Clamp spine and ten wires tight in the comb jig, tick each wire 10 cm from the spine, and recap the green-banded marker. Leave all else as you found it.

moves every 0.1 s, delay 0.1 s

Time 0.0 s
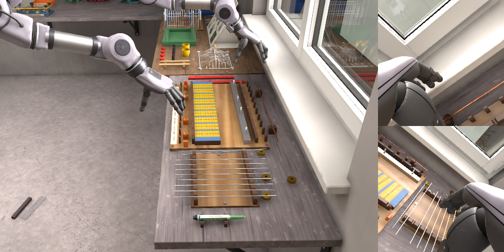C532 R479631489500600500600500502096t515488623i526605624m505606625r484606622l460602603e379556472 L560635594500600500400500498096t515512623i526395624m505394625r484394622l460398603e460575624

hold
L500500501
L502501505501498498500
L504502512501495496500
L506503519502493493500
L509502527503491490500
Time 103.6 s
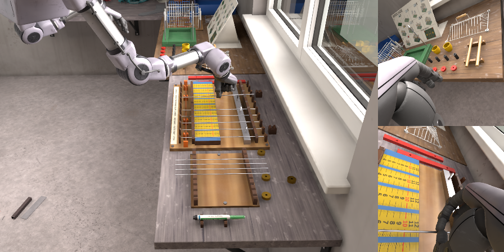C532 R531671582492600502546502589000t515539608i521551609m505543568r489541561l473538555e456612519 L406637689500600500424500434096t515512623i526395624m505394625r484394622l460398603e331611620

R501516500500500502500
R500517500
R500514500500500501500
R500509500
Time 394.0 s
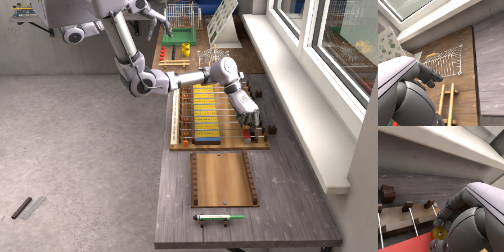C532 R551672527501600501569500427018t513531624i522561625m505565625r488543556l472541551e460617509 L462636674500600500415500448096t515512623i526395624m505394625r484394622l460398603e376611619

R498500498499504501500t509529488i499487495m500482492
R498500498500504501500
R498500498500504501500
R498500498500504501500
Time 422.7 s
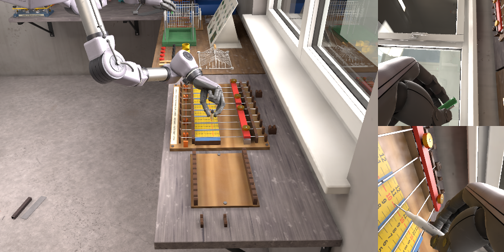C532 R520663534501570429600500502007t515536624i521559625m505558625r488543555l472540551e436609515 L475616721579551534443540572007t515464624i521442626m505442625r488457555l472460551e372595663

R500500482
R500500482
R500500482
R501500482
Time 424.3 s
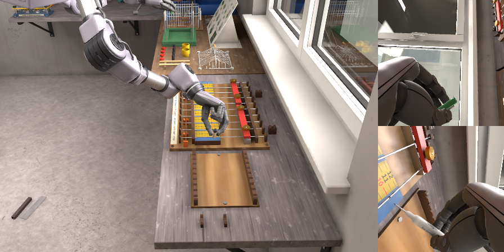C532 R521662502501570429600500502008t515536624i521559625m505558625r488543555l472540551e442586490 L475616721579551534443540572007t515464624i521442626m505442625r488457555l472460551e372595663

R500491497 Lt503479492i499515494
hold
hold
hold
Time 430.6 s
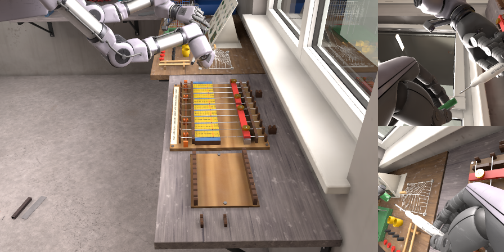C532 R507638624450525583578554531007t515536624i521559625m505558625r488543555l472540551e440603537 L516617640586551506470540587007t515464624i521442626m505442625r488457555l472460551e400595620

hold
hold
hold
R503497502498499499500
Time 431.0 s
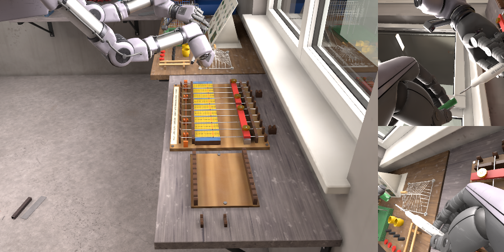C532 R507638625449525583578554531007t515536624i521559625m505558625r488543555l472540551e440603538 L516616641586551506470540587007t515464624i521442626m505442625r488457555l472460551e399595621

R505495503496497499500
R506492504495497499500
R506492503495497499500
R504493503496497499500
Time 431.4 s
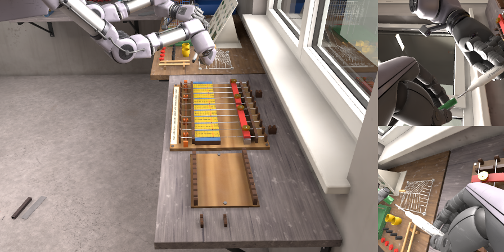C532 R509637626447529580578555531007t515536624i521559625m505558625r488543555l472540551e442600540 L516616641586551506471540587007t515464624i521442626m505442625r488457555l472460551e400595621

R504493503497497499500
R503494504498498499500
R502495504
R501497503
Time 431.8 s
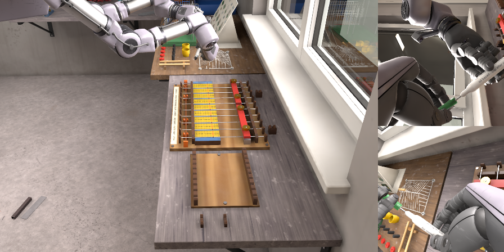C532 R510634627445534576577555532007t515536624i521559625m505558625r488543555l472540551e446597542 L516616641586551506471540587007t515464624i521442626m505442625r488457555l472460551e399595621

hold
hold
hold
hold
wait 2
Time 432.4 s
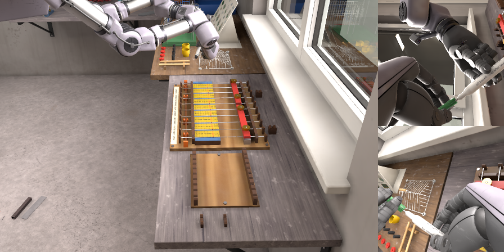C532 R511633628445534576577555531007t515536624i521559625m505558625r488543555l472540551e446596543 L516616641586551506471540587007t515464624i521442626m505442625r488457555l472460551e400595621

R499500501
hold
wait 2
R501498501
R502497502
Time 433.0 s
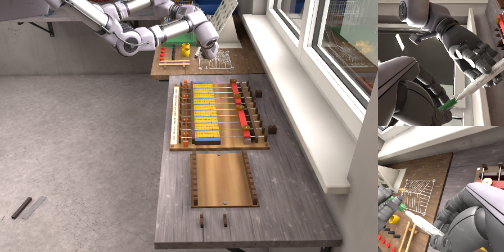C532 R510633628445534576577555531007t515536624i521559625m505558625r488543555l472540551e446596543 L516616641586551506471540587007t515464624i521442626m505442625r488457555l472460551e400595621

R502496503
R502497502
R501499500
R502499499
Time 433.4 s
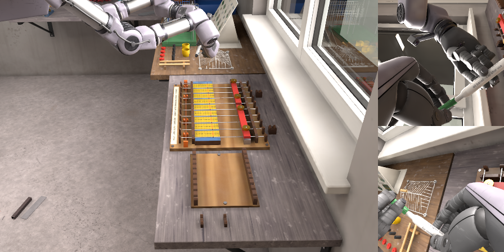C532 R511632629445534576577555531007t515536624i521558625m505558625r488543555l472540551e447595544 L516616641586551506471540587007t515464624i521442626m505442625r488457555l472460551e400595621

R502499498
R502498498
hold
R501499500
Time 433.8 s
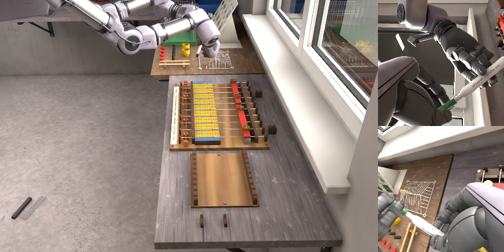C532 R512631628445534576577555532008t515536624i521559625m505558625r488543555l472540551e447595543 L516616641586551506471540587007t515464624i521442626m505442625r488457555l472460551e400595621

R500499501500501500500
R499500503501501500500
R498501504503502501500
R499501503503502501500
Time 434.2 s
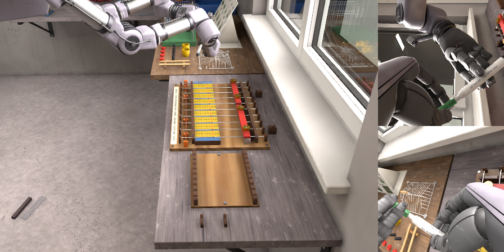C532 R512631629445534577578555531008t515536624i521558625m505558625r488543555l472540551e447595544 L516616641586551506471540587007t515464624i521442626m505442625r488457555l472460551e400595621

R499501501502501500500
hold
hold
R500499501
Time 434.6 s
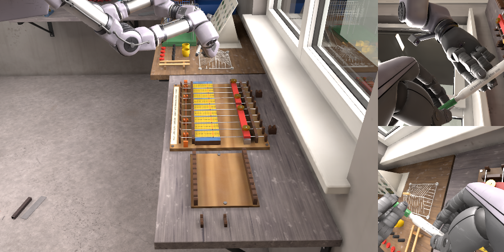C532 R511631630447531579578554532008t515536624i521558625m505558625r488543555l472540551e446596543 L516616641586551506471540587007t515464624i521442626m505442625r488457555l472460551e400595621

hold
hold
Rt505526489i499485494m500489495 Lt503473489i499517493m500511495
Rt505527488m500488495 Lt504472488i499518492
hold
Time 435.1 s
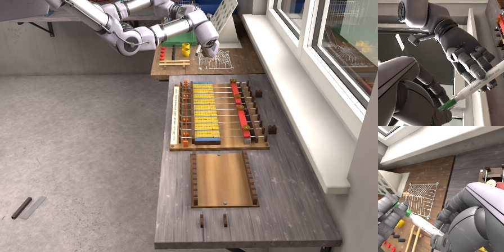C532 R511631630447531579578554532007t515536624i521558625m505558625r488543555l472540551e446596544 L516616641586551506471540587007t515464624i521442626m505442625r488457555l472460551e400595621

Rm500488494 Lm500512494
hold
hold
R500498502501501501500
R501496504503503502500
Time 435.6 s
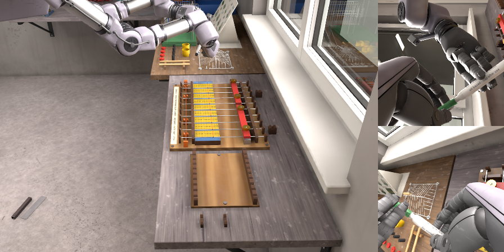C532 R511631630446531579578554532007t515536624i521558625m505558625r488543555l472540551e446596544 L516616641586551506471540587007t515464624i521443625m505442625r488457555l472460551e400595621

R502495505
R503495504
R504493505
R504492505
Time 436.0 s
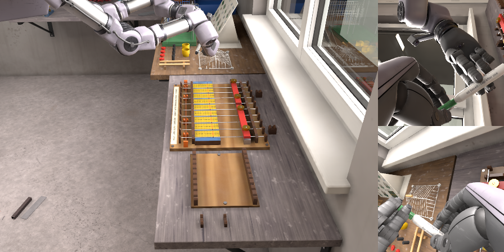C532 R512629632448528581577555531007t515536624i521558625m505558625r488543555l472540551e446595544 L516616641586551506471540587007t514464624i521443625m505442625r488457555l472460551e400595621

hold
Lt507471487
hold
R502495502
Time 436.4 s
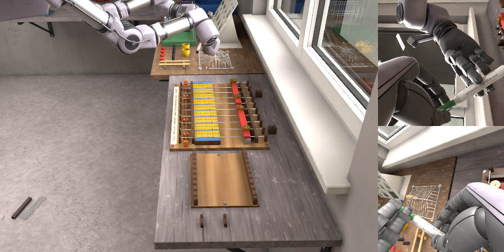C532 R512629632448528580577555531007t514536624i521558625m505558625r488543555l472540551e447595545 L516615641586550506471540587007t513464624i521443625m505442625r488457555l472460551e400595621

Rt506529487i499484493 Lt507470487
Rm500487493 Lt508469486i499518492m500513494
Rt507530486
Lt508469485
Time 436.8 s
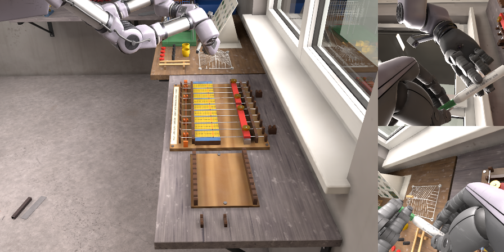C532 R512629632448528580577555531007t514536624i521558625m505558625r488543555l472540551e447595545 L516615641586550506471540587007t514464624i521443625m505442625r488457555l472460551e400595621

hold
hold
R503493504
R504491505
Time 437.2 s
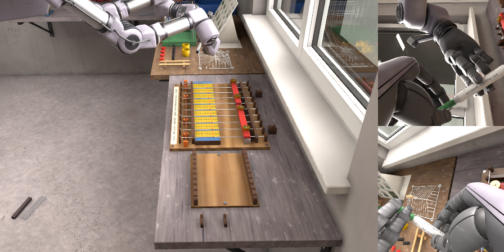C532 R512629632448528580577555531007t514536624i521558625m505558625r488543555l472540551e447595545 L516615642586550506471540587007t514464624i521443625m505442625r488457555l472460551e400595621

R504491505
hold
hold
R500497500
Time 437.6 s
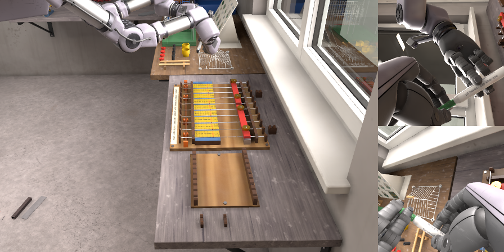C532 R513628633448528580577556531007t514536624i521558625m505559625r488543555l472540551e447594545 L516615642586550506471540587007t514464624i521443625m505442625r488457555l472460551e400595621

R498502497
R496506495
R496507495
R498505497
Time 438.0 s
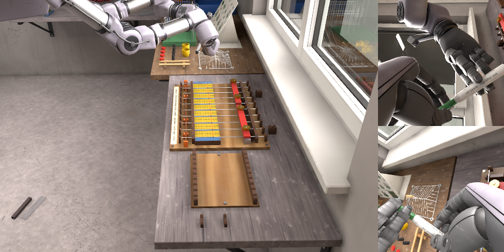C532 R512629632448528581578555531007t515536624i521558625m505558625r488543555l472540551e446596544 L516616641586551506471540587007t516464624i521443625m505442625r488457555l472460551e400595621

hold
hold
hold
Rt505528488 Lt503476490i499514494m500509495
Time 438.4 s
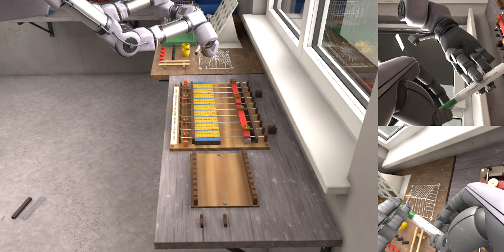C532 R511630631448528581578555531007t516536624i521558625m505558625r488543555l472540551e445597543 L516617641586551506471540587007t516464624i521443625m505443625r488457555l472460551e399595621

Rt505525489i499486494m500489495 Lt501492498i500505499m500503499
Rt504523491i499487495m500491496 Lt500501500i500499500m500499500
Rt504521492i499488496
Rt503520493i499489496m500492497 Lm500499500
Rt503519493 Lt500500499i500499500m500499500
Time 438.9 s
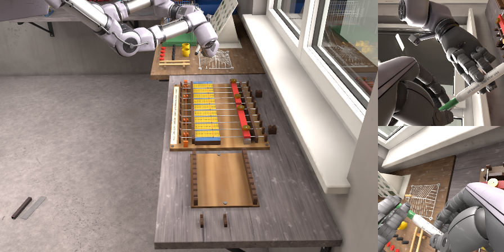C532 R511631631448528581578555531008t516536624i521559625m505558625r488543555l472540551e445597543 L516616641586551506471540587011t517467625i522441626m505441625r488457555l472460551e400595621

Lt500502500i500497500m500497500
Rt503518493m500493496 Lt499506500i501493500m500494500r500501503l500501502
Ri499489496 Lt499507500m500493500r500501505l500502505
Lt499504500m500496500r500501506l501502506
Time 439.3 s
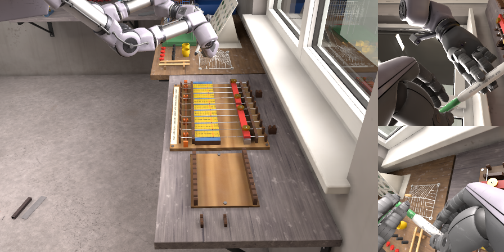C532 R511631631448528581578555531008t516536624i521559625m505558625r488543555l472540551e445597543 L516616641586551506471540587019t516470625i522436626m505437625r488458557l472461552e400595621

Ri499490496m500494497 Lr500501505l500501505
Lr500501505l500500504
L498500500r500501504l500500502
L491495499r500501503
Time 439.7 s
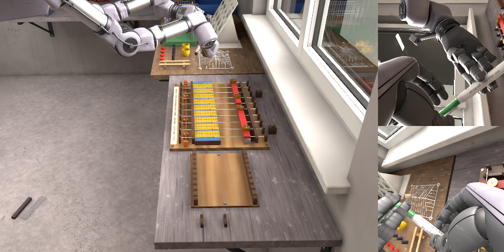C532 R511631631448528581578555531008t516536624i522559625m505558625r488543555l472540551e445597543 L516616641586551506471540587024t515473624i522434626m505434625r489459564l473462559e400595621

Rt502517494 L482490499
L471488501499498501500
R500501498 L463489506496494503500
R499502488498502501500 L457498514492487507500
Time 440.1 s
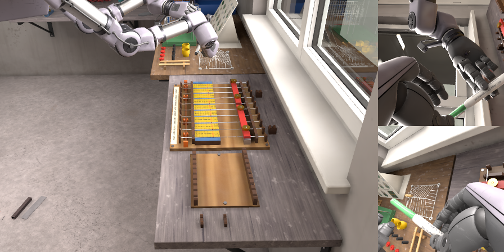C532 R511631631448528581578555531008t516536624i522559625m505558625r488543555l472540551e445597543 L506612641585552507468540586024t515473624i522434626m505434625r489460566l473462559e394601618

R499503475495505501500 L456508521489482510500
R499506459492507502500 L454512525487479511500l500500501
R499508448490509502500 L454513526487478511500
R500508440488510502500 L454513527487477512500
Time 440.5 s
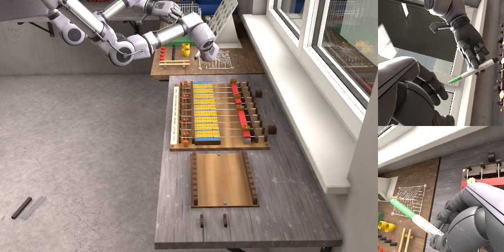C532 R511633618454534582579559520008t516536624i522559625m505558625r488543555l472540551e440603538 L486615651573566519441547566024t515473624i522434626m505434625r489460566l473462559e378612613

R499508437488511502500 L454513527487478512500
R500508437488511502500 L455513528487477512500
R500509438488511503500 L455514528487477512500
R500509438488510503500 L455514528487478512500
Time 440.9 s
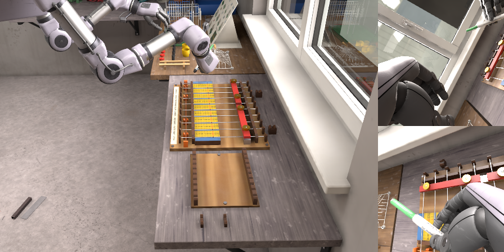C532 R512637591467548581578562495008t516536624i522559625m505558625r488543555l472540551e433612523 L465622662552582525416544532024t515473624i522434626m505434625r489460566l473462560e363617612

R500509437487510503500 L454514529487478512500
R500509437487511503500 L455514529487477512500
R500508438488511502500 L455514529487477512500
R501509437487511502500 L454514530487477513500
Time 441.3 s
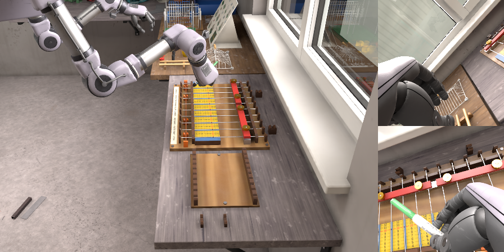C532 R513641563478561576573562471008t516536624i522559625m505558625r488543555l472540551e430616506 L445628674530593520405532495024t515473624i522434626m505434625r489460566l473462560e350618617

R500509439487510502500 L454514530487478513500
R501508440488510503500t501517494m500494498 L456514529488479512500
R501508439488511503500 L459513527489480511500
R500509437487511502500 L467510522491484509500
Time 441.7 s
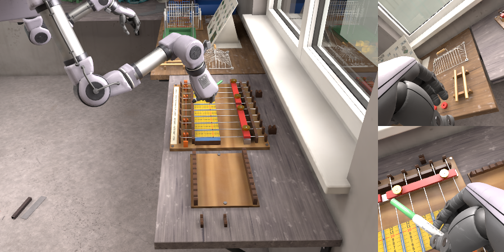C532 R513645536487574566565557449008t515536624i522559625m505559625r488543555l472540551e429615487 L424634686508599508409511460024t515473624i522434626m505434625r489460566l473462560e336615629

R500509438487511502500 L477507515493489506500
R501509439487511502500 L489504507497494503500
R501508440488511502500 L498501502
R501509438487511503500 L501500500500500501500
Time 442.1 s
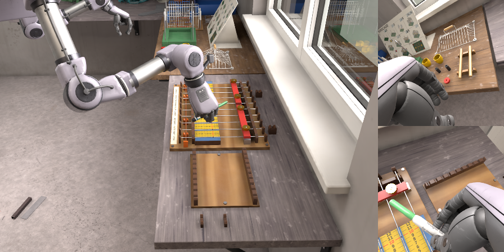C532 R514650509494585552553547429008t515536624i521559625m505559625r488543555l472540551e429608468 L416636691501600500415501447024t515473624i522434626m505434625r489460566l473462560e329611636

R501509438487511503500 L500500500
R501509439487511502500
R500509439487511502500
R500509439487511502500
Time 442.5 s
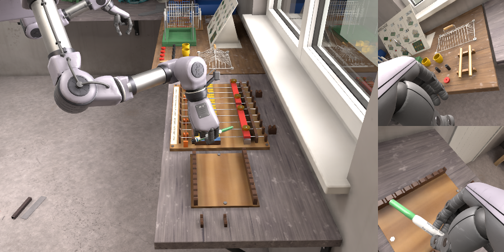C532 R515654482499593536538534414008t515536624i521559625m505559625r488543555l472540551e429599453 L416636691500600500415500448024t515473624i522434626m505434625r489460566l473462560e330611636

R501509439487511502500
R501510438487511502500
R501510438487511502500
R501509441487511502500
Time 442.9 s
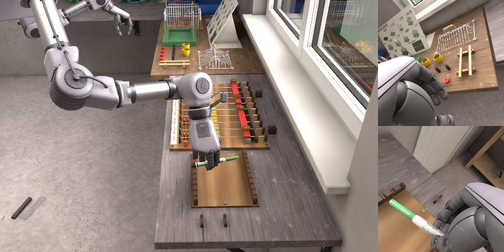C532 R515658454500598518522518404008t515536624i521559625m505559625r488543555l472540551e431592446 L416636691500600500415500448024t515473624i522434626m505434625r489460566l473462560e330611636

R502512443488511502500
R502522453490509501500
R501533467492506501500m500492496
R499534484496503501500
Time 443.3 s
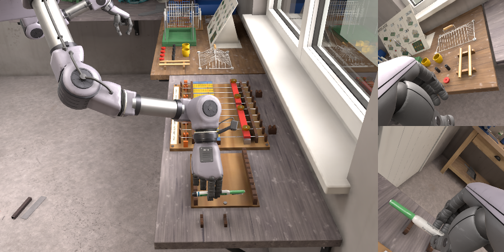C532 R516666430499600503508503400008t515536624i521559625m505559625r488543555l472540551e434594449 L416637691500600500415500448024t515473624i522434626m505434625r489460566l473462560e330611636

R499528496498501500500
R500514501
R500505502
hold
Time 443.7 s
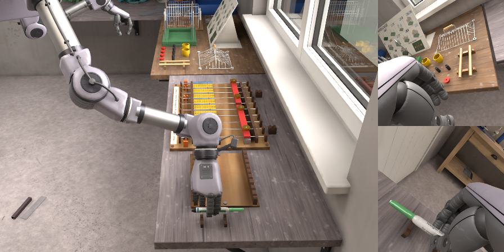C532 R516675428498600500506500400008t515536624i521559625m505559625r488543555l472540551e437599458 L416636691500600500415500448024t515473624i522434626m505434625r489460566l473462560e330611636

hold
R501505501500501499500
R501510500
R501511500500501499500
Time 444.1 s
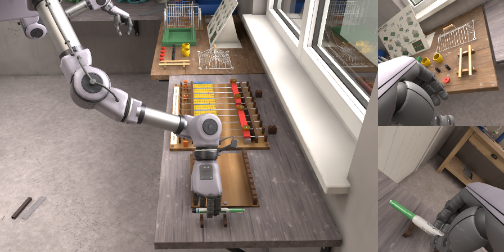C532 R516676428499600500505500400008t515536624i521559625m505559625r488543555l472540551e437600459 L416637691500600500415500448024t515473624i522434626m505434625r489460566l473462560e330611636

R501510500500501498500
R500509500500501499500
R499508500
hold
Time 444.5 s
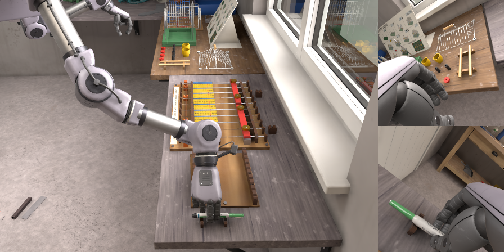C532 R516681428500600500504500400008t515536624i521559625m505559625r488543555l472540551e439601463 L416636691500600500415500448024t515473624i522434626m505434625r489460566l473462560e330611636

hold
R500500500
hold
Rt502513496i500492498m500495498
Rt501504499i500497499m500498499
Rt500499500i500501500m500501500
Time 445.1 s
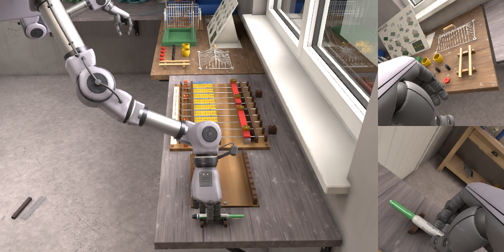C532 R516681428500600500504500400008t515536624i521559625m505559625r488543555l472540551e439602464 L416636691500600500415500448024t515473624i522434626m505434625r489460566l473462560e330611636

hold
Ri500501500m500501500
Rt500499500i500501500m500501500
Rt500497500i500503500m500503500
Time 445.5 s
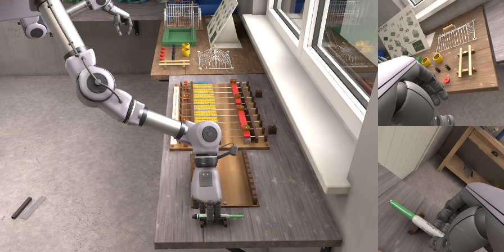C532 R516681428500600500504500400012t515534624i522561625m505560625r488543555l472540551e439602464 L416636691500600500415500448024t515473624i522434626m505434625r489460566l473462560e330611636

Rt500492500i501507500m500507500r500499503l500499502
Ri501507500r500499505l500498505
Ri500504500r500499506l501498506
Rr500499505l500499505
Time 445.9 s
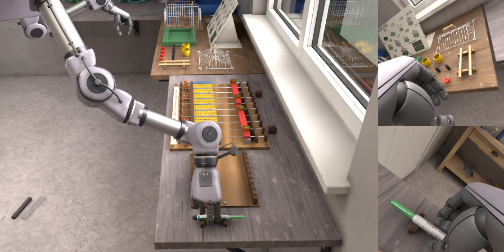C532 R516681428500600500504500400024t515528624i522567625m505566625r488542558l473539553e439602464 L416636691500600500415500448024t515473624i522434626m505434625r489460566l473462560e330611636

Rr500499505l500499504
R500499500r500499504l500500502
R500491500r500499503
R499481500
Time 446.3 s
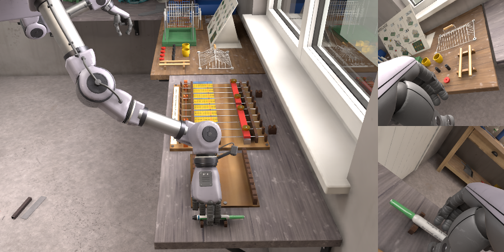C532 R516681428500600500504500400027t515526624i522568625m505568625r489541564l473537559e439602464 L416636691500600500415500448024t515473624i522434626m505434625r489460566l473462560e330611636

R494468498
R488459499
R483455499
R481455500
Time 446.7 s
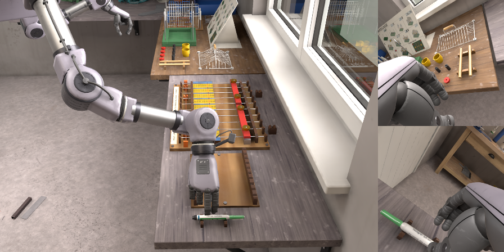C532 R514669428501600499504499400027t515526624i522568625m505568625r489540566l473538559e433596451 L416636691500600500415500448024t515473624i522434626m505434625r489460566l473462560e330611636

R484464500
R489475501
R494487501
hold
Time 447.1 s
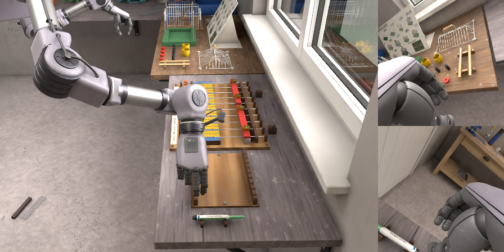C532 R507653427501600499504499400027t515526624i522568625m505568625r489540566l473538559e431575432 L416637691500600500415500448024t515473624i522434626m505434625r489460566l473462560e330611636

hold
hold
R500500500
hold
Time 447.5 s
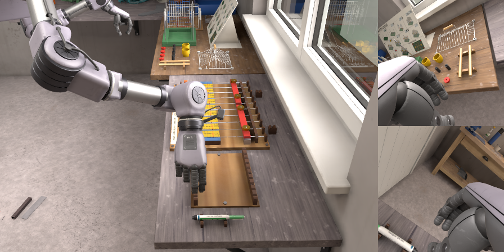C532 R506652428501600500504500400027t515526624i522568625m505568625r489540566l473538559e431572431 L416636691500600500415500448024t515473624i522434626m505434625r489460566l473462560e330611636

hold
hold
hold
hold
